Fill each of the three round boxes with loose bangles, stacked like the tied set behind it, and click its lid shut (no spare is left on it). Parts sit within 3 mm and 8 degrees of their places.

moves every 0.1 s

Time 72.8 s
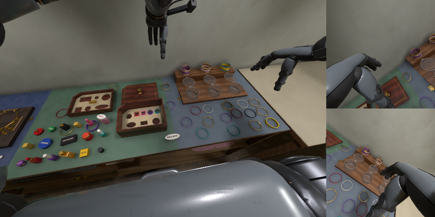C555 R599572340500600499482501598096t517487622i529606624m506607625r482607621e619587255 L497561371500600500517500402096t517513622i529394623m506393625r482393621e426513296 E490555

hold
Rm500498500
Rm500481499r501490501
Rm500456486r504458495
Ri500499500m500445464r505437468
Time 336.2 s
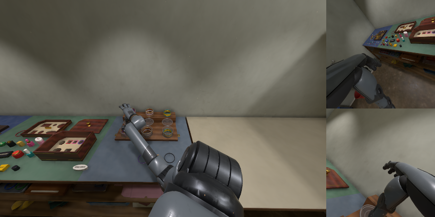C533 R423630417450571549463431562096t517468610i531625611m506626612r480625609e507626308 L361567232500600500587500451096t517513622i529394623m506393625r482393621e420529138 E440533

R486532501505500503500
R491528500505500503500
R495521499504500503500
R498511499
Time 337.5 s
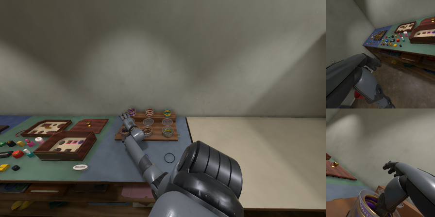C533 R421648413448567553465426558096t517468610i531625611m506626612r480625609e501627300 L361567232500600500587500451096t517513622i529394623m506393625r482393621e420529138 E440533

R506502492
hold
R500500500
R496498505503500502500
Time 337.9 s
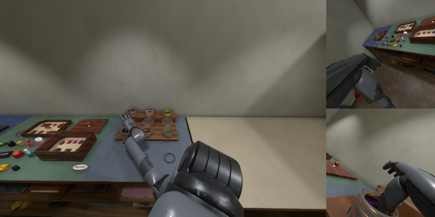C533 R422648412448566554465426557096t517468610i531625611m506626612r480625609e503628299 L361567232500600500587500451096t517513622i529394623m506393625r482393621e420529138 E440533

R492495511507500505500t500500499
R491495513508500506500
R492497512507500505500
R494498509506500504500
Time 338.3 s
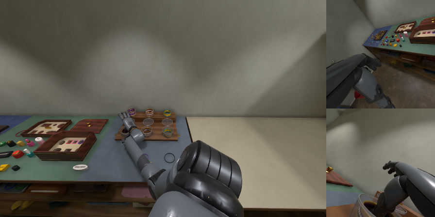C533 R418646417442556560471418549096t517469610i531625611m506626612r480625609e498625303 L361567232500600500587500451096t517513622i529394623m506393625r482393621e420529138 E440533

R496499506504501504500
R497500504503500503500
R498500502502500501500
hold
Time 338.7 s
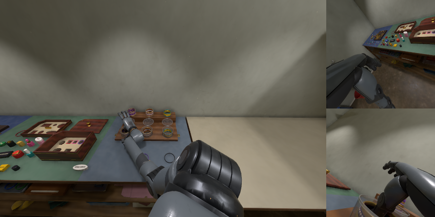C533 R417645418441551562474415545096t517469610i531625611m506626612r480625609e496624305 L361567232500600500587500451096t517513622i529394623m506393625r482393621e420529138 E440533

R500500500499500500500
R504501496495500497500t500499500
R509501493492500494500
R513501497494500493500
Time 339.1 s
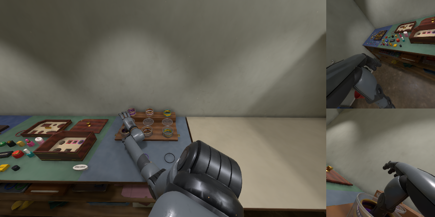C533 R419646417444559558469420552096t517468610i531625611m506626612r480625609e498625303 L361567232500600500587500451096t517513622i529394623m506393625r482393621e420529138 E440533

R514500504498500495500
R513501507501500497500
R509501506502500498500
R504501503
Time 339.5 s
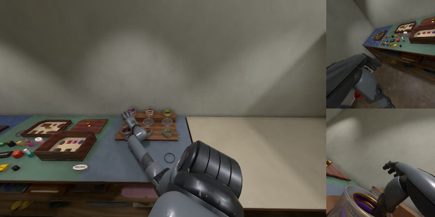C533 R424647419447561559466421551096t518468610i531625611m506626612r480625609e503626304 L361567231500600500587500451096t517513622i529394623m506393625r482393621e420529138 E440533

R500500500
R493499495498500502500
R487499490497500504500t499501500
R485499489497500505500
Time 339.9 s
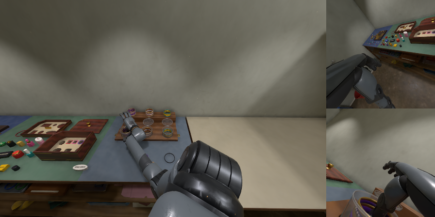C533 R420646416445561557469422554096t517468610i531625611m506626612r480625609e500626303 L361567231500600500587500451096t517513622i529394623m506393625r482393621e420529138 E440533

R486500490497499504500
R489501492498499503500
R492502494499500502500
R495502496499500502500t500499500
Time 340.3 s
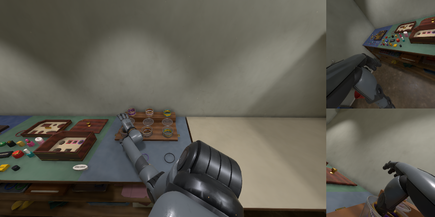C533 R416647413442560555472422556096t517469610i531625611m506626612r480625609e497626300 L361567232500600500587500451096t517513622i529394623m506393625r482393621e420529138 E440533

R497501498
hold
R501500500
R505498504500500498500
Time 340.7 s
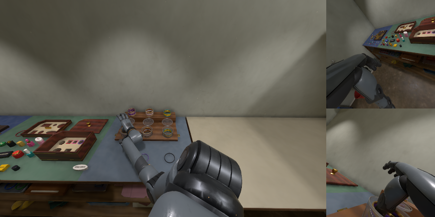C533 R416647413442560555472422556096t517468610i531625611m506626612r480625609e497626300 L361567232500600500587500451096t517513622i529394623m506393625r482393621e420529138 E440533

R508493507500500496500
R507484508499500494500
R505475506498500493500
R503467503
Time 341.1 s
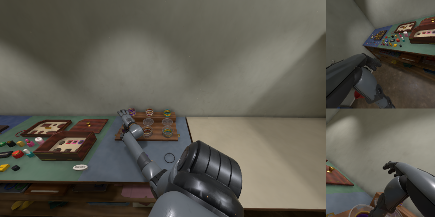C533 R419639416447566554465426557096t517468610i531625611m506626612r480625609e500626303 L361567231500600500587500451096t517513622i529394623m506393625r482393621e420529138 E440533

R505466499499500498500
R516478498496500498500
R525491497493500496500
R526500497493500496500
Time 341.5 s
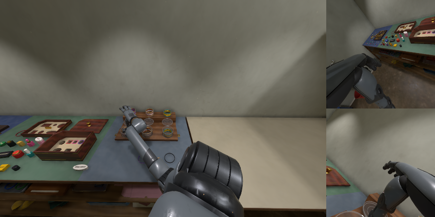C533 R427631415451572549462431562096t517468610i531625611m506626612r480625609e508628305 L361567232500600500587500451096t517513622i529394623m506393625r482393621e420529138 E440533

R521502498495500498500
R511502499
R503501499
hold
